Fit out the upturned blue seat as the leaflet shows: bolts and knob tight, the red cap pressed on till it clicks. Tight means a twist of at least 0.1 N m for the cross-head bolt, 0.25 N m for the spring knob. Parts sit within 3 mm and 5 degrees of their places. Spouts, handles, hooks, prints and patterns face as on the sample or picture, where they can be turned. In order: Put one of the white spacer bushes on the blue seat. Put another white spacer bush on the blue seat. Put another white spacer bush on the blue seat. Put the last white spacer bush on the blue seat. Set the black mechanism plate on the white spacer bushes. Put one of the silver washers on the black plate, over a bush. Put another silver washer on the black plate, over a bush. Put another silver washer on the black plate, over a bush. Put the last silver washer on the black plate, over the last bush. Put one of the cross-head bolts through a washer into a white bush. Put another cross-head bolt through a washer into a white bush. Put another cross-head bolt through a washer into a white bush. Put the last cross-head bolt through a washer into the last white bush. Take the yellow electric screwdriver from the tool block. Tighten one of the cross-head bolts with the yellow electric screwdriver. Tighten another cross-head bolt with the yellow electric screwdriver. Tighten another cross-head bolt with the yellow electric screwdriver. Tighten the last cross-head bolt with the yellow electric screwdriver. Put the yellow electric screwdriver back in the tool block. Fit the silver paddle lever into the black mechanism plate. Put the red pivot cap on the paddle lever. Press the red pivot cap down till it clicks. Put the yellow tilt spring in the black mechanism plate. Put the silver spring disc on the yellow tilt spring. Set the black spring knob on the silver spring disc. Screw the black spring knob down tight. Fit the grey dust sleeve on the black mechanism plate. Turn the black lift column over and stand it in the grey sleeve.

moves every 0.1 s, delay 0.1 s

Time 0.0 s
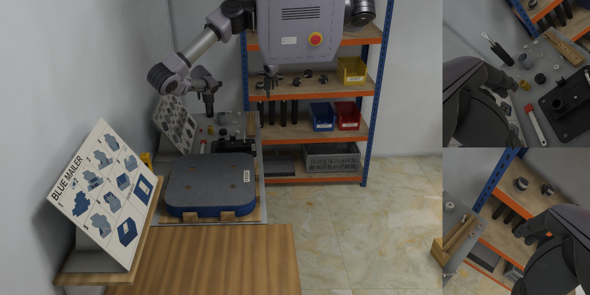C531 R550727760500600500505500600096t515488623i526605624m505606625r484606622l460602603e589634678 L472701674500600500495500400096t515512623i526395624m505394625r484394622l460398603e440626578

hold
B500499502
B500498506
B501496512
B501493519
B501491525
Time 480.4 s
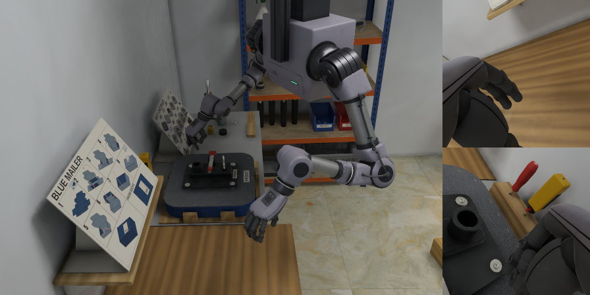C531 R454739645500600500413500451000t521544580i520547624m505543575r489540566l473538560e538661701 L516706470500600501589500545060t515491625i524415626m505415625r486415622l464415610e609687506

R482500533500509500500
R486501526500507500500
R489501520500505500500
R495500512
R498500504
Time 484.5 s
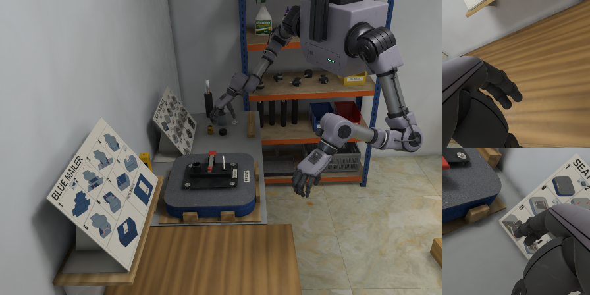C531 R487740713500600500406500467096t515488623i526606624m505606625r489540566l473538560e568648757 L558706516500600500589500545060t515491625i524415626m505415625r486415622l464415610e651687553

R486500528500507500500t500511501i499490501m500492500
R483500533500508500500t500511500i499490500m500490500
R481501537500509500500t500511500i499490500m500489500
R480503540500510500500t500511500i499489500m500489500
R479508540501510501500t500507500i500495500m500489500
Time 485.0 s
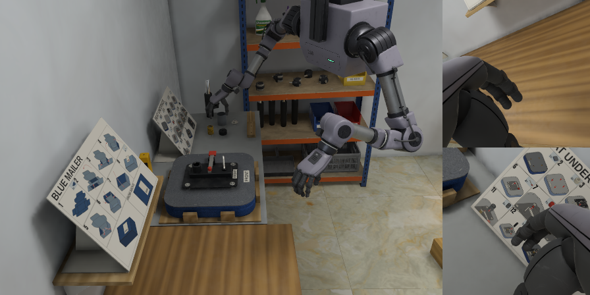C531 R480740728501600500402500479074t515504624i525591625m505595625r489540566l473538560e561641759 L558706517500600500589500545060t515491625i524415626m505415625r486415622l464415610e651687553

R480514538501509501500t500505500i500495500m500494500
R482522535500509500500t500503500i500496500m500495500
R483528533500509500500t500501500i500499500m500499500
R485532528501507500500t500507500i500497500m500496500r500500499l500500499
R486533525501506500500t500501500i500499500r500499500l500499500
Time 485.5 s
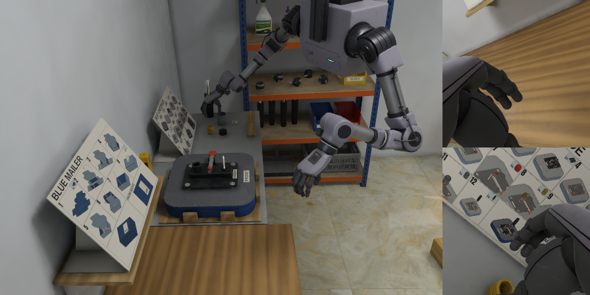C531 R470748748500600499400500496056t515512624i524582625m505584625r489540566l473538560e561653753 L558706517500600500589500545060t515491625i524415626m505415625r486415622l464415610e651687553

R488529520501505500500t500505500i500497500r500500499l500500499
R490523516501504500500t500497500i500500499r500500501l500500501
R493517512501503500500i500501500
R495511508i500501500
R498506504500501500500
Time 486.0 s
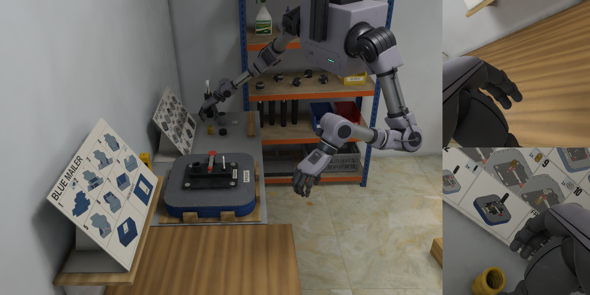C531 R465762759500600500400500505053t515513624i524581625m505581625r489540566l473538560e554667741 L558706517500600500589500545060t515491625i524415626m505415625r486415622l464415610e651687553

hold
Rr500500499
hold
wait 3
R500500499
hold
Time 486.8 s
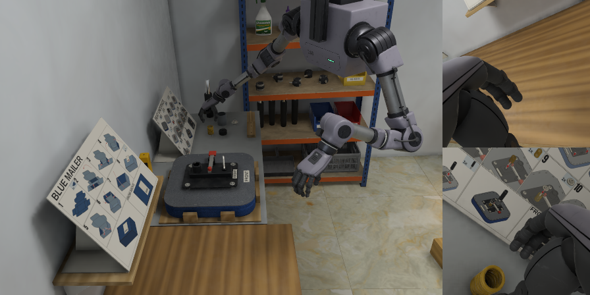C531 R464763760500600500400500505054t515512624i524581625m505581625r489540566l473538560e552668739 L558706517500600500589500545060t515491625i524415626m505415625r486415622l464415610e651687553

hold
hold
R500506499t500504500i500497500m500497500
R500513498501500500500t500505500i500498500m500498500l500500499
R500519496t500501500i500499500
R500522496t500501500i500499500m500499500
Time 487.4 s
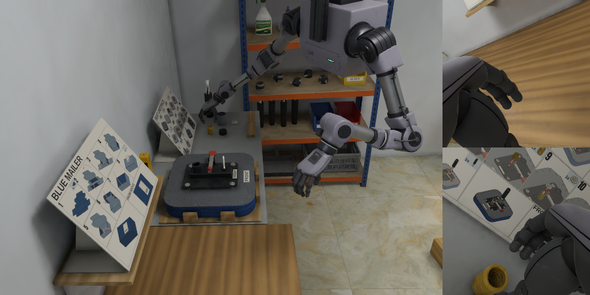C531 R464766759500600500400500505049t515515624i523580625m505579625r489540566l473538560e551670737 L558706517500600500589500545060t515491625i524415626m505415625r486415622l464415610e651687553

R500522497t500507499i500496500m500495499r500500499l500500499
R500519499t500501500i500499500m500499500r500500501l500500501
R500513500t500499500i500499500r500500501l500500501
R500508500
hold
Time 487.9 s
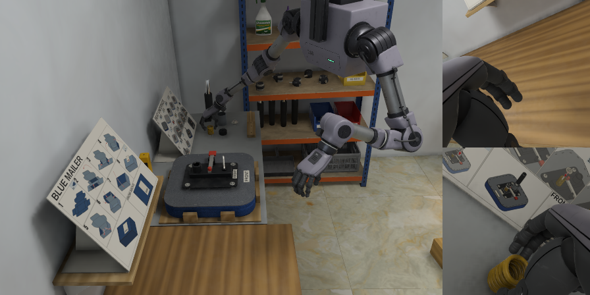C531 R464776758500600500400500505044t515518624i523577625m505577625r489540566l473538559e542674727 L558706516500600500589500545060t515491625i524415626m505415625r486415622l464415610e651687553

R500501500
hold
hold
Rt500501500i500498500m500498500
Rt500505500i500495500m500495500
Rm500495500
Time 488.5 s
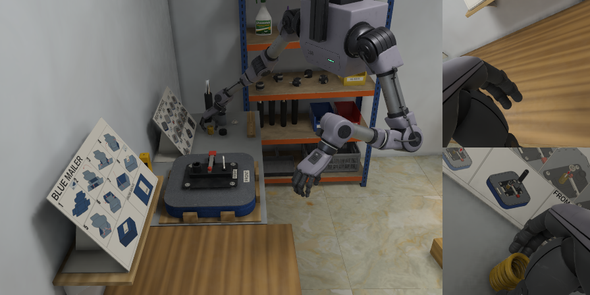C531 R464777758500600500400500505046t515516624i523577625m505578625r489540566l473538560e540674726 L558706517500600500589500545060t515491625i524415626m505415625r486415622l464415610e651687553

Rt500504500i500495500m500495500
Rt500504500i500495500m500495500
Ri500495500m500495500
Rt500504500i500495500m500495500
Rt500499500i500495500m500499500
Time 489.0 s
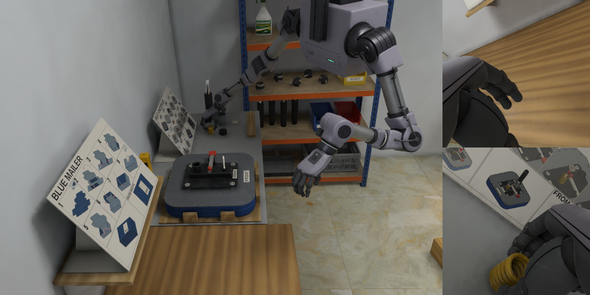C531 R464777758500600500400500505032t515522624i522569625m505570625r489540566l473538560e540674726 L558706517500600500589500545060t515491625i524415626m505415625r486415622l464415610e651687553

Rt500501500i500499500m500499500
Rt501514497i500495498m500494497r500500498l500500498
Rt502526493i499490497m500488496r500500497
Rt502522494i499491497m500490496l500500497
Rt502524493i499489497m500488496r500500497
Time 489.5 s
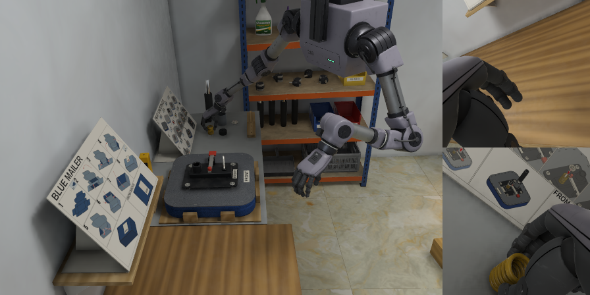C531 R464777758500600500400500505028t515524624i522567625m505568625r489540565l473538558e540674726 L558706516500600500589500545060t515491625i524415626m505415625r486415622l464415610e651687553

Rr500500497l500500498
Rt502523493l500500498
Rr500500497l500500498
hold
Rr500501497l500501498
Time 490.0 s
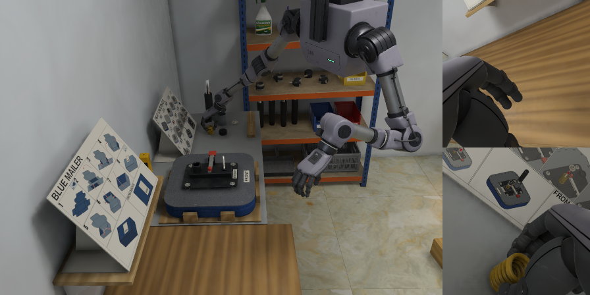C531 R464777758500600500400500505028t515524624i522567625m505568625r489540561l473538555e540674726 L558706517500600500589500545060t515491625i524415626m505415625r486415622l464415610e651687553

hold
hold
R500499500r500501498l500501498
R500493501
R500487500
R501481494500497500500
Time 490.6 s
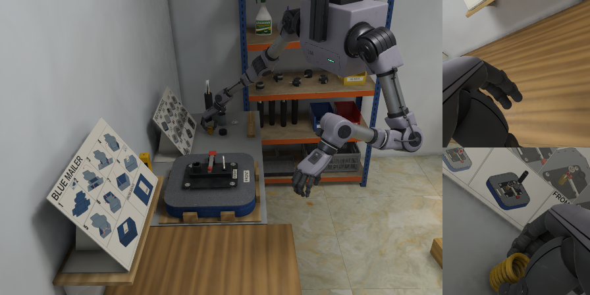C531 R464776758500600500400500505028t515525624i522567625m505568625r488542557l473539552e542674727 L558706516500600500589500545060t515491625i524415626m505415625r486415622l464415610e651687553

R502477484500494500500t503525493i499488497m500487495r500501500l500501499
R505477470500490500500t503528491i499486496m500485494
R508480458499487500500t503531489i499484495m500484493
R508481451499485500500t504533488m500483493
R507481450499484501500
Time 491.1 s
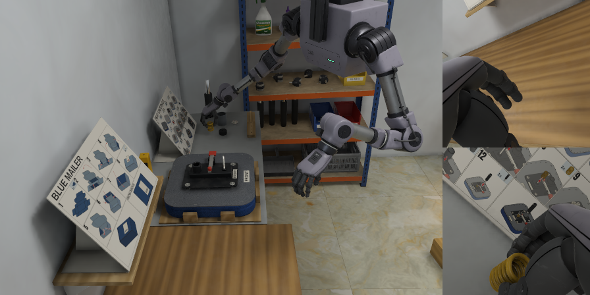C531 R466765746500600501400501491027t515525624i522567625m505568625r488543556l472540551e556671738 L558706517500600500589500545060t515491625i524415626m505415625r486415622l464415610e651687553

R507482450499483500500i499484495
R508482450499484500500
R508481450499484500500
R508482450500483499500
R507482451500483499500
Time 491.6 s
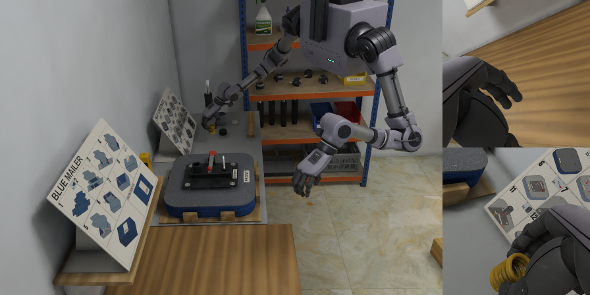C531 R470755719499600501407500462027t515525624i522567625m505568625r488543556l472540551e563669741 L558706517500600500589500545060t515491625i524415626m505415625r486415622l464415610e651687553

R507481449499483500500
R507481450499484500500
R507481449499484500500
R507481450499483499500
R508481450499483499500
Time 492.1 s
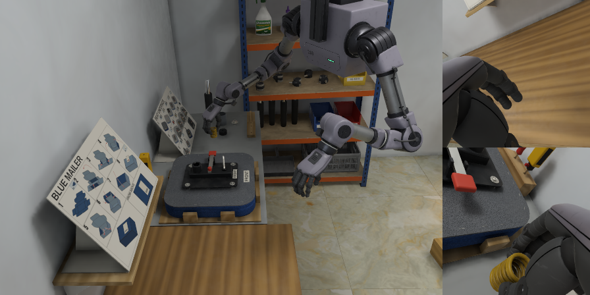C531 R473745692499600501423500436027t515525624i522567625m505568625r488543556l472540551e563673737 L558706517500600500589500545060t515491625i524415626m505415625r486415622l464415610e651687553

R507481450499484500500
R507482450500484500500
R508481449500483499500
R508481449500483499500
R507481450499483500500
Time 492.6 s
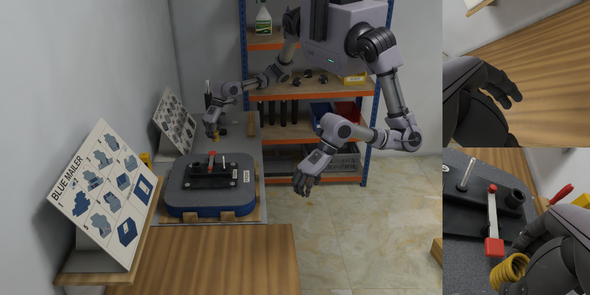C531 R476736668499600501443500418027t515525624i522567625m505568625r488543556l472540551e561685720 L558706517500600500589500545060t515491625i524415626m505415625r486415622l464415610e651687553

R507481450499484500500
R508480449500484499500
R508481450500484499500
R507482451500484500500
R507484456500485500500
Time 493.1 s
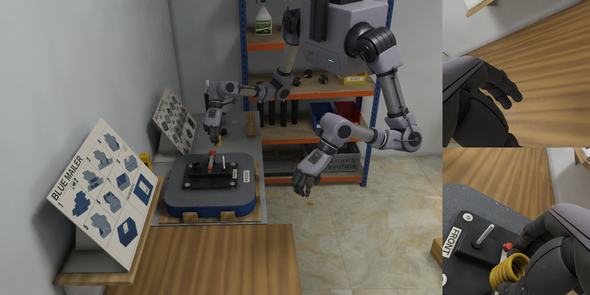C531 R480725638500600500474500403027t515525624i522567625m505568625r488543556l472540551e557694691 L558706516500600500589500545060t515491625i524415626m505415625r486415622l464415610e651687553

R506486462500487499500
R505491470500490499500
R502500483500495500500
R501508493
R500508500
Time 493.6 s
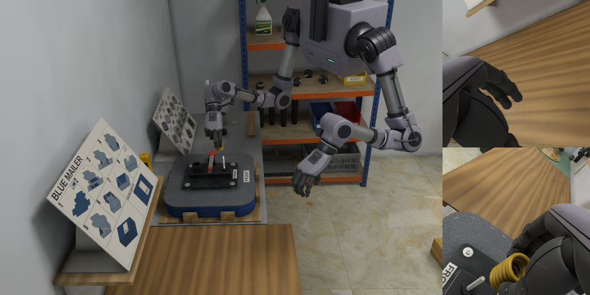C531 R482719620500600500494500400027t515525624i522567625m505568625r488543556l472540551e554693668 L558706516500600500589500545060t515491625i524415626m505415625r486415622l464415610e651687553

hold
hold
hold
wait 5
R503503499
R507508499
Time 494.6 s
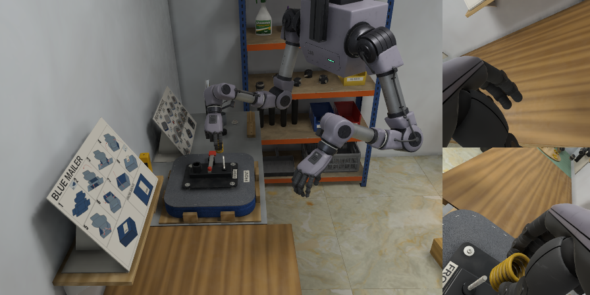C531 R482722620500600500494500400027t515525624i522567625m505568625r488543556l472540551e554693668 L558706517500600500589500545060t515491625i524415626m505415625r486415622l464415610e651687553

R509515500
R509521500
R506525500
R502528500
R500529500
